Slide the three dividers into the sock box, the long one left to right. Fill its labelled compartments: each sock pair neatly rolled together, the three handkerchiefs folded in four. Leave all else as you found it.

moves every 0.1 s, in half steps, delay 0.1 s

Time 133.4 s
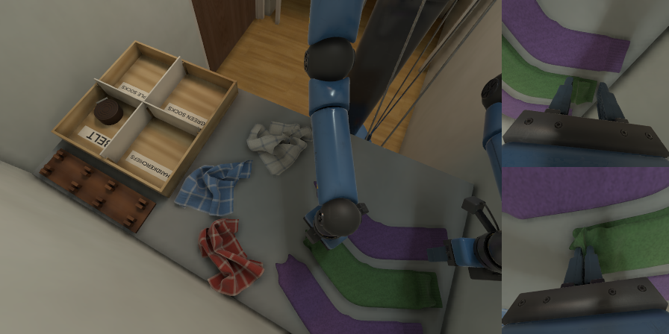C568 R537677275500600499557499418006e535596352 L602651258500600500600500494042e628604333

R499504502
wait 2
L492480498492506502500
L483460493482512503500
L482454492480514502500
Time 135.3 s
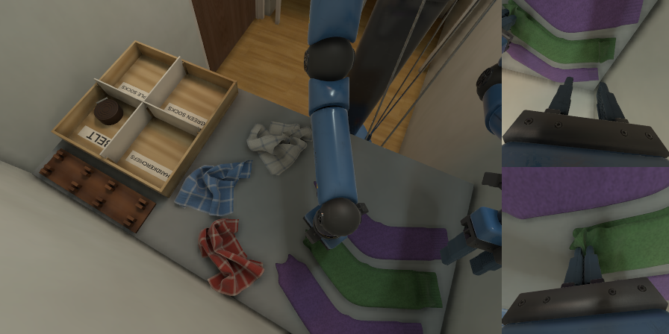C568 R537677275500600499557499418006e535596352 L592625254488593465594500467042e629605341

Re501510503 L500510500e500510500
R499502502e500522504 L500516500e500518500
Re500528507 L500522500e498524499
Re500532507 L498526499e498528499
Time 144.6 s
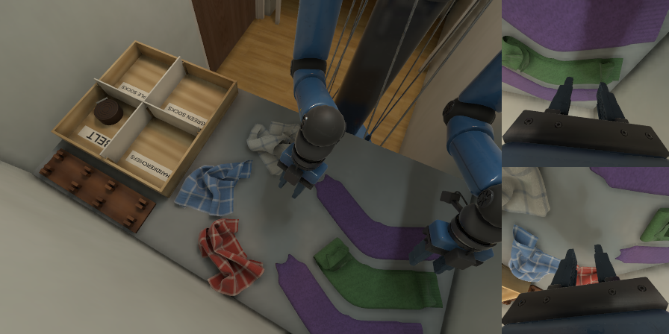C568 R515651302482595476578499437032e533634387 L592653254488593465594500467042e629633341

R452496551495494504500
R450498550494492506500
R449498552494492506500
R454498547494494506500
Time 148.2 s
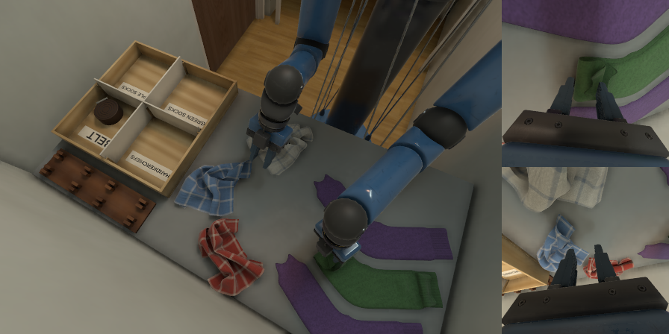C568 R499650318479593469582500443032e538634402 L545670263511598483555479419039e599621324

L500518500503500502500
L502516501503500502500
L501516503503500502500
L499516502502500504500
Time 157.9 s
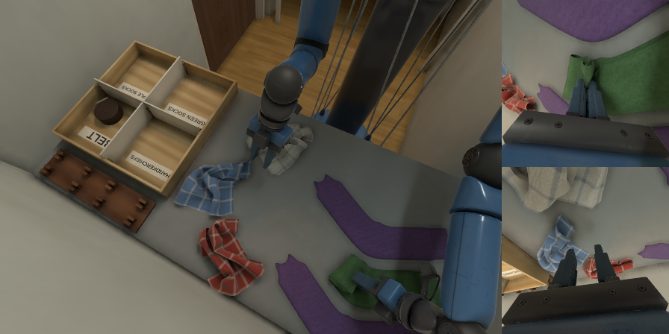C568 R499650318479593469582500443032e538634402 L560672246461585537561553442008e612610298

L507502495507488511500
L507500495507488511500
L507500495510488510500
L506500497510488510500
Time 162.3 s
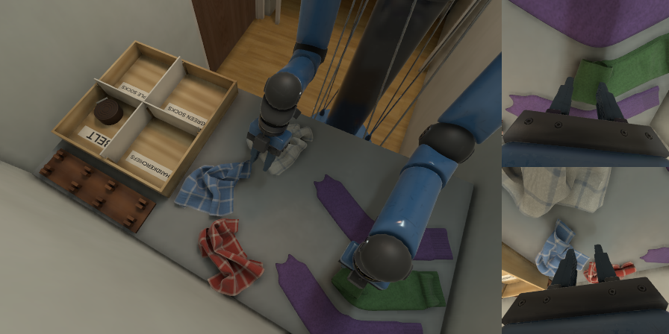C568 R499657318479593469582500443032e538640402 L557667251511599492579486440041e601625316

hold
hold
hold
hold
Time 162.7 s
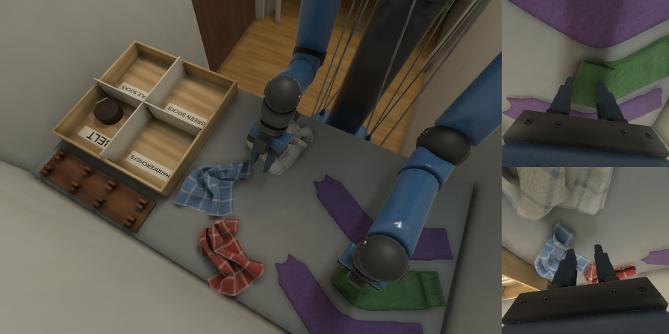C568 R499658318479593469582500443032e538641402 L557668251511599492579486440041e601625316

hold
R518500481503488502500 L525498493501492503496
R536500461507476504500 L551494488501484505492
R545500454507474504500 L562494485503480506500
R543498453507474504500 L559496486503478506495
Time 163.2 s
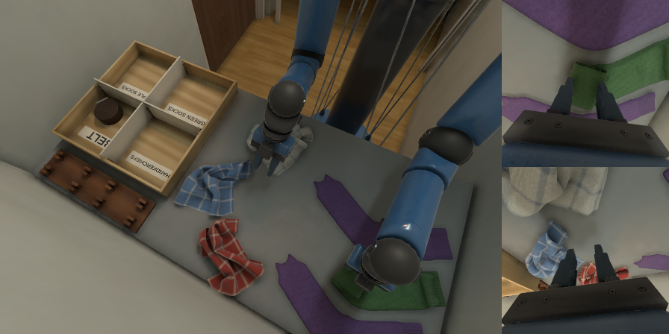C568 R504658313480593470588503453032e535641397 L564667249509599493583489446033e606627315

R539498456507474504500 L555498485503478506500
R537500459507474504503 L549498487503480506496
R537500459507474504500 L545498489503480506500
R536500461507474504500 L543498490503480506496
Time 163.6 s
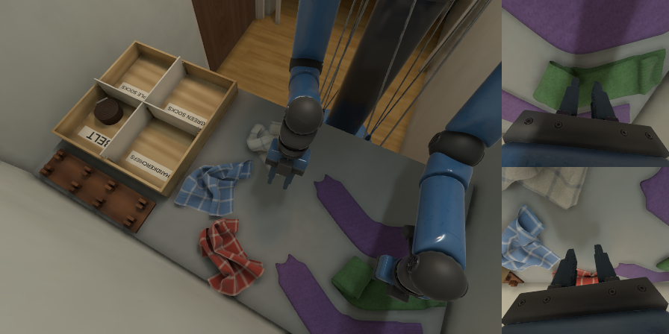C568 R513658303483594471595509471033e533641388 L576667246505600497591495460024e612629315

R534500462507474504500 L537500492503480506500
R532500461507474504500 L535500492503480506496
R531500462504474500500 L532500493501484503500
R530500464503472495500 L529502494500488500496
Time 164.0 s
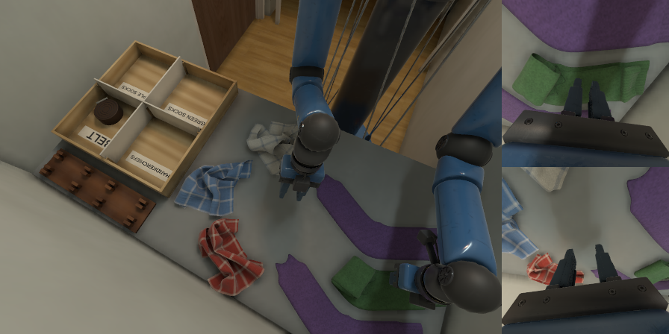C568 R520658294485595473599513491035e533640379 L584667244500600500597500474016e617630315

R526502467502472492500 L528504495500490500500
R525502468502472492500 L526506494500490500497
R525504468501472494500 L526508494500490500500
R525504468501472494500 L525510493500490500500
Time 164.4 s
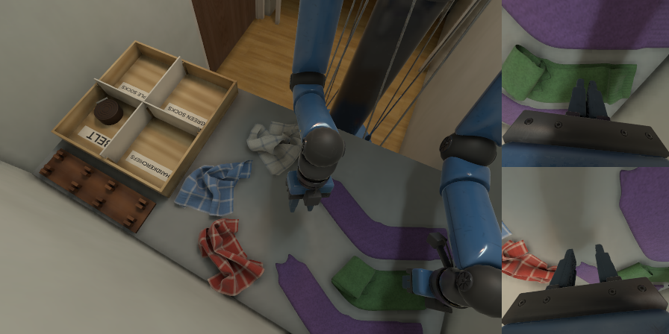C568 R526659287496596473599508513035e533639373 L590668243500600500598500482008e619631315

R525504468502472492500 L521510496500490500500
R526504467502472492500 L517512498500490500492
R529504466501472494500 L513512498500490500500
R532506465501472494500 L508510498501490498500
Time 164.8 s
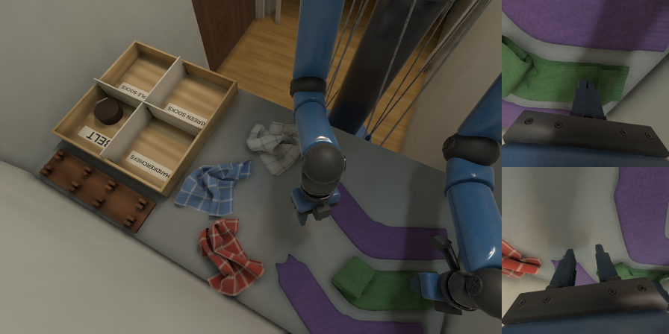C568 R532660280507597475594502534035e533637365 L594671242500600500599500490000e621631315

R534506462504474498500 L503510499
R536508458503474502500 L500510500
R538510455503474502500 L500512500
R541512452505474503500 L500514500
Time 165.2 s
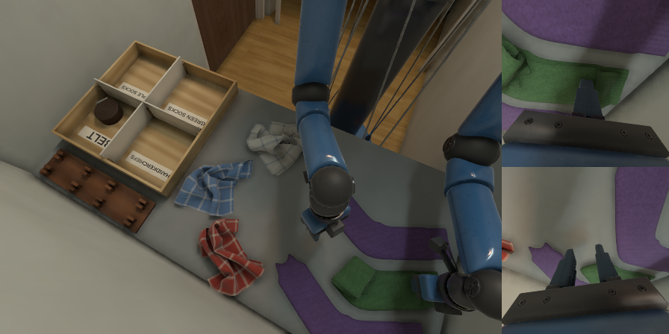C568 R540662271512597480585500553035e534633356 L595673242500600500600500493000e621631316

R545512450504474505500 L500514500
R548512449502474504500 L500512500
R549510452503474502500 L500508500
R550508453503476502500 L502506501499500502511
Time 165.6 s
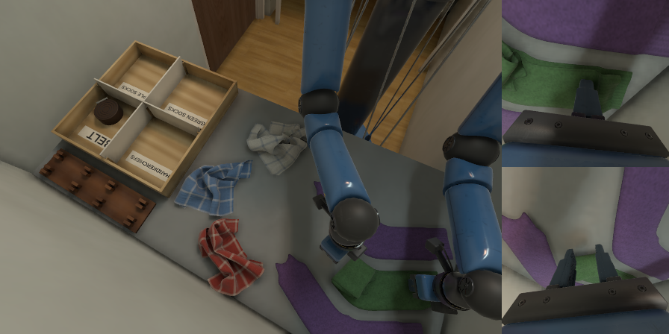C568 R550665260513598486573500569035e538626344 L595676242500600500600500493000e621632316

R554506450502484504500 L504504500
R560504449504490505500 L509502501500500500523
R563504447504494505500 L513502501
R562504448502494504500 L516502500500500500534
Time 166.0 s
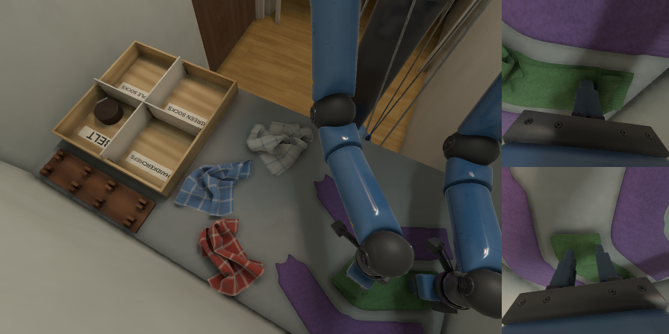C568 R563666249511599491564499577035e545615330 L596677242500600500600500493001e622632317

R549504459502494504500 L514502499
R532504472501496505500 L510502499
R517508487501498503500 L506502501
R505514496
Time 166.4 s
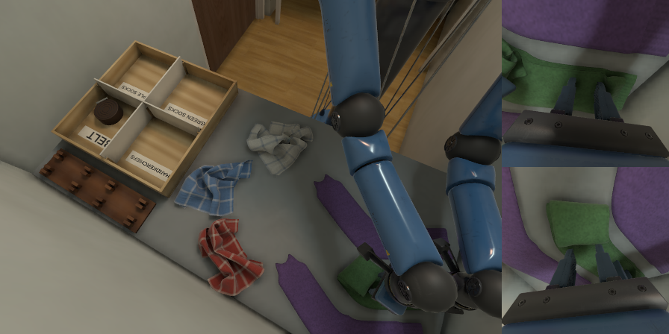C568 R572668241508600494561500579035e550604322 L599677242500600500600500493033e623632317

R501518498
R500522500
R500528500
R500528500
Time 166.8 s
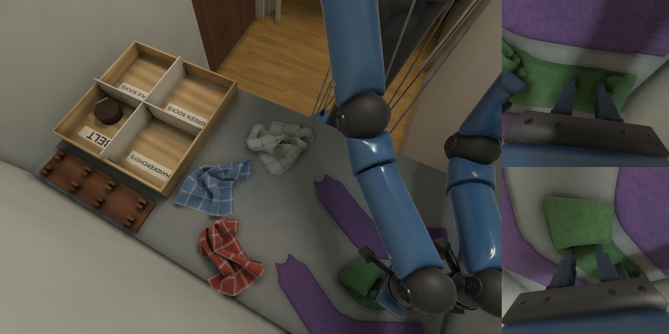C568 R572672241508599494561500579035e550603321 L599677242500600499600500493034e623632317

R500518500
hold
hold
R499500502
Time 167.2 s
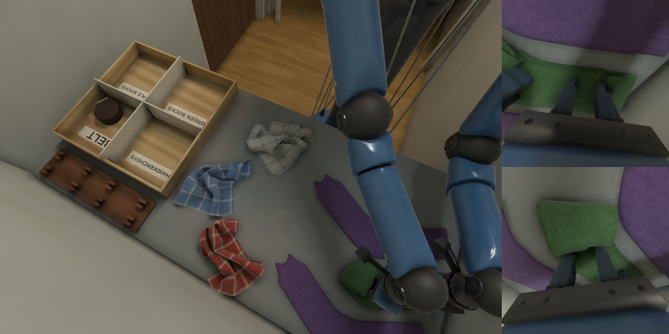C568 R572676241508599494561500579035e550602321 L599677242500600499600500493034e623632317

R489500507500502500500
R479500513500504500500
R473502514500506500500
R473500514500508500500
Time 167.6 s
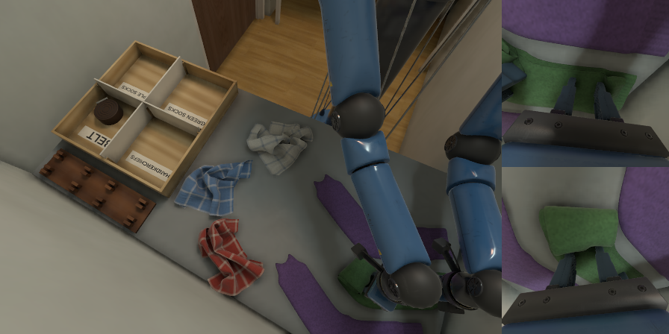C568 R569675243508599493563500578035e548608324 L599677242500600500600500493034e623632317

R475500515500508500500
R477500516500506500500
R475500515500506500500
R475500515499506502500
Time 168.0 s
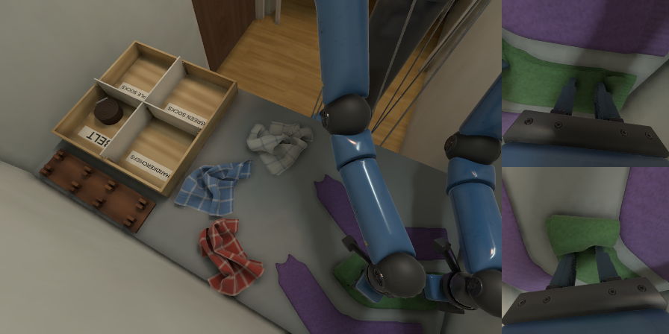C568 R563675246508599493567500574035e545614329 L599677242500600500600500493034e623632317

R475502515499506502500
R477502516500506500500
R477500516502506501500
R477500516502508501500
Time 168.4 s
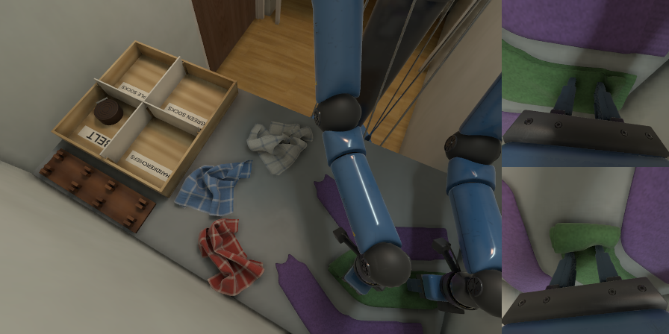C568 R558675250507599492571500571035e543618333 L599677242500600500600500493034e623632317

R478502517500508500500
R479502520500508500500
R479500520500508500500
R481502521500508500500
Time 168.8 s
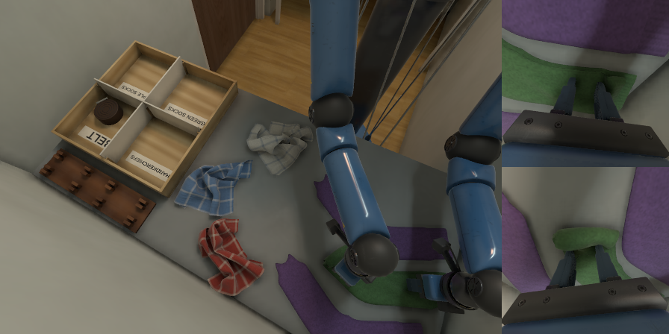C568 R553675254507599491575500566035e540622338 L599677242500600500600500493034e623632317

R481502521502508501500
R481502521502508501500
R482502524500508500500
R483502522500508500500
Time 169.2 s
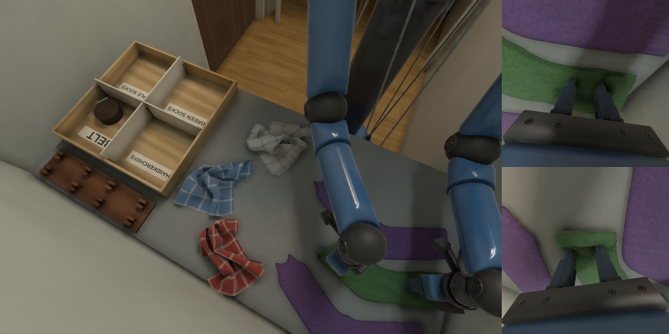C568 R549675258507599491579500561035e539626343 L599677242500600500600500493034e623632317

R489502515
L500502500
hold
hold
R492504509
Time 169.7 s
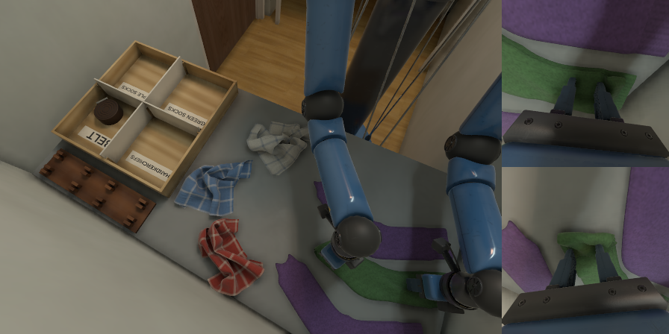C568 R548675260507599491580500559035e538627344 L599677242500600500600500493034e623632317

R484504516501496503500
R481504521
R481504521500496500500
R481502521500494500500
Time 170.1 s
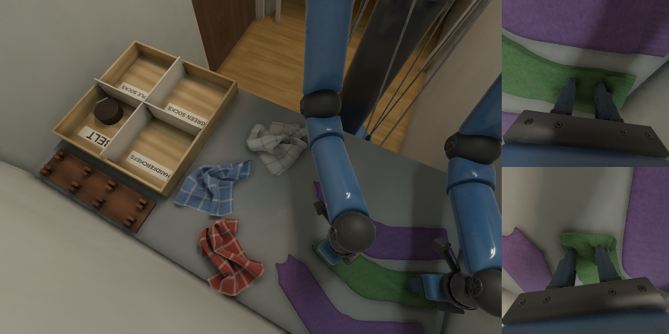C568 R545675264506599491579500561035e537629348 L599677242500600500600500493034e623632317

R480502518
R482502519502496501500
R481502521500496500500
R481502521500496500500
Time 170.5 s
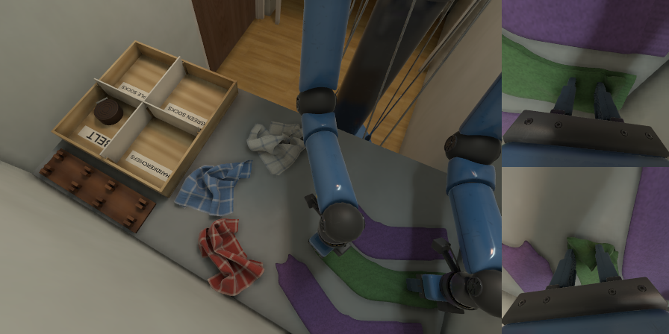C568 R541675268506599492577500564035e535631352 L599677242500600500600500493034e623632317

R481500521502496501500
R482500519500496500500
R481502521500496500500
R480500523
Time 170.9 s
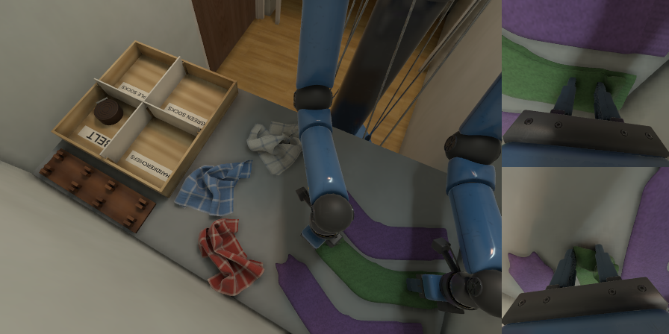C568 R536676273507599492575500566035e533633357 L599677242500600500600500493034e623632317

R481498521
R481500521
R481500521
R480500523
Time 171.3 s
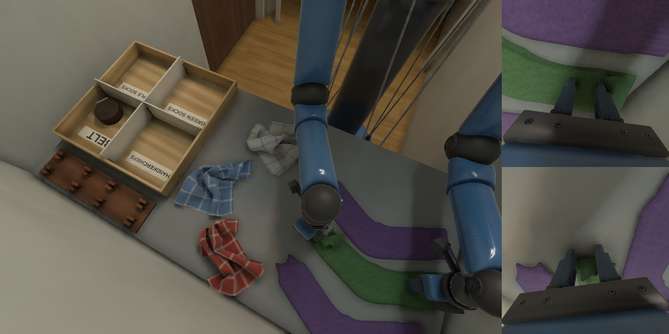C568 R532676278507599492575500566035e532635361 L599677242500600500600500493034e623632317

R480500523
R480500523
R480500523
R478500522
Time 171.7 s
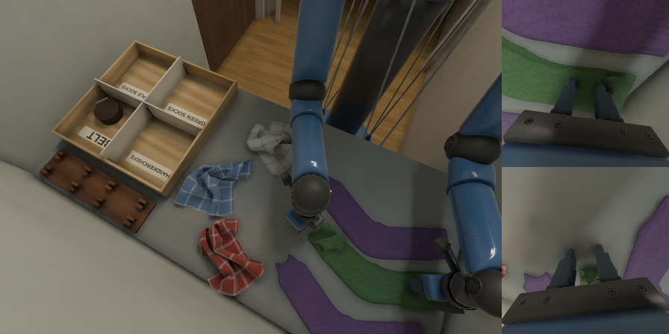C568 R528676283507599492575500566035e531637365 L599677242500600500600500493034e623632317

R480500523
R488500514
hold
R500500500
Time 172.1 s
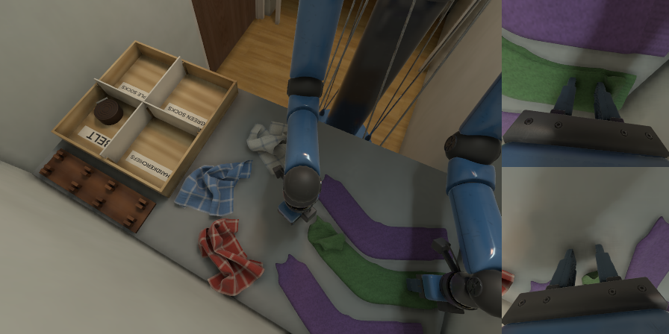C568 R524676287507599492575500566035e531638368 L599677242500600500600500493034e623632317

hold
R500498500
R498486503
R494472506
R494470506
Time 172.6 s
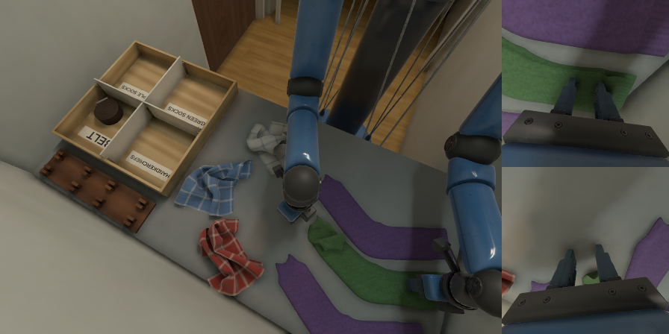C568 R524673287507599492575500566035e531638368 L599677242500600500600500493034e623632317

R497476505500502500500
R498482503500514500500
R500488500500526500500
R500492500500530500500
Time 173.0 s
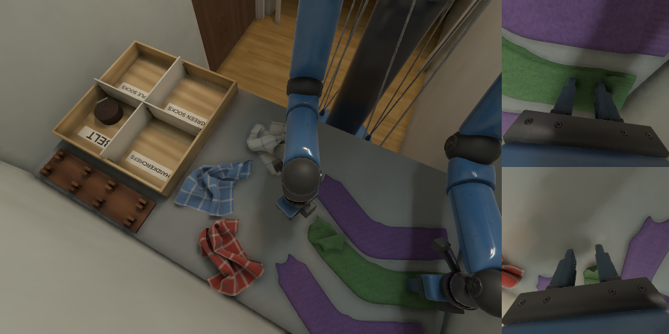C568 R523668288506599491580500560035e530637367 L599677242500600500600500493034e623632317

R500492500500530500500
R500492500500532500500
R501492498500532500500
R499494497498530499500
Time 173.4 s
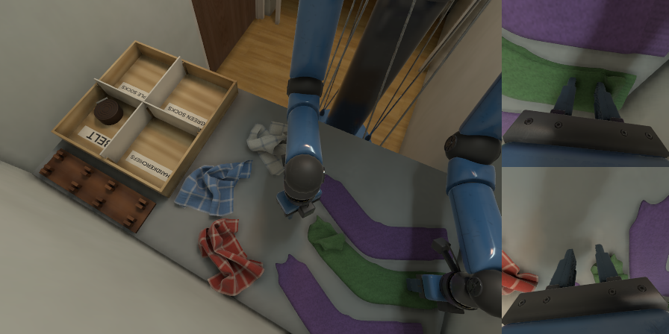C568 R523667288504599490592500540035e531638368 L599677242500600500600500493034e623632317

R498494499497530501500
R500494500499532502500
R503494499500532500497
R501494498500532500500
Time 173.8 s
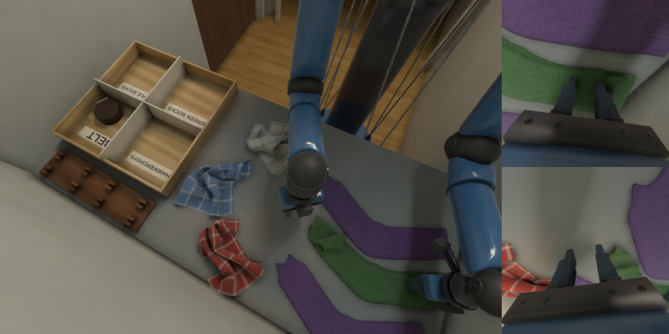C568 R523665288501599488599501517035e531638368 L599677242500600500600500493034e623632317

R500494500500530500500
R501494498500530500500
R501496498498532499500
R503496499498532499500
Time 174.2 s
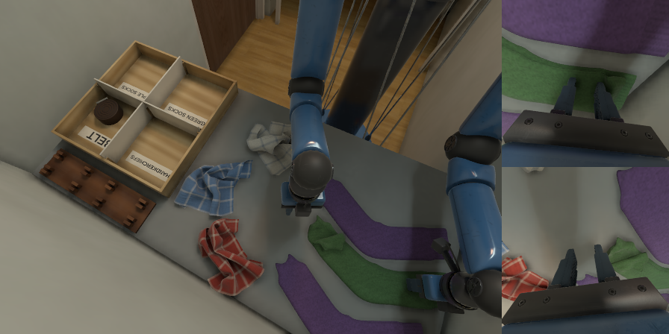C568 R523664288498599488600501493032e532638368 L599677242500600500600500493034e623632317

R503496499500530500500
R504496498500530500500
R504498498500532500500
R504498498499532502500
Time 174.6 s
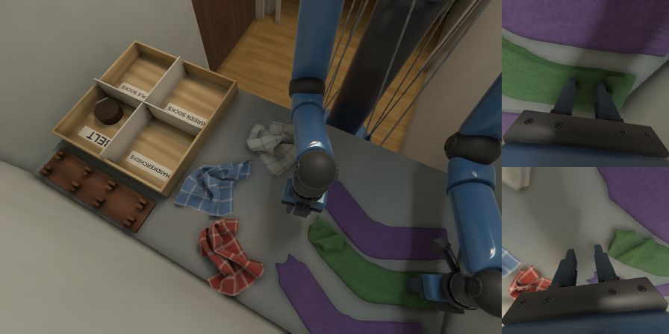C568 R524664287496599488595501469032e532637367 L599677242500600500600500493034e623632317

R505498496499530502500
R505496496498530499500
R505498496498532499497
R506498497500532500500
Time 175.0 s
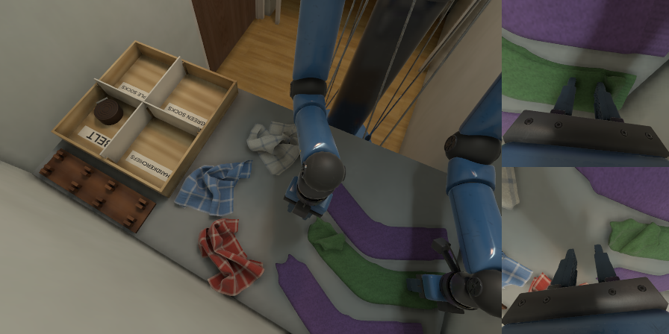C568 R524663287493599489585500447032e533637366 L599677242500600500600500493034e623632317

R506498497500530500500
R507498495500530500500
R507500495500530500500
R505500499500518500500
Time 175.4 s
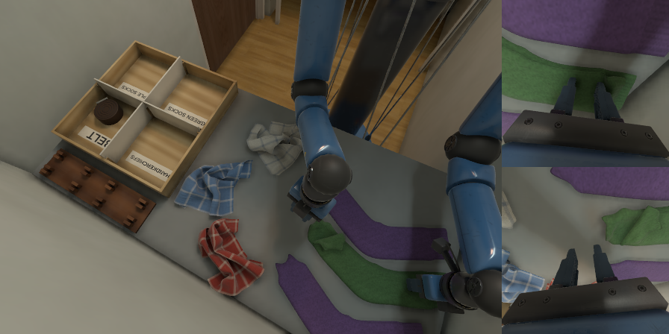C568 R526663286490599491570501429029e534636364 L599677242500600500600500493034e623632317

hold
hold
hold
R520498489500500500506
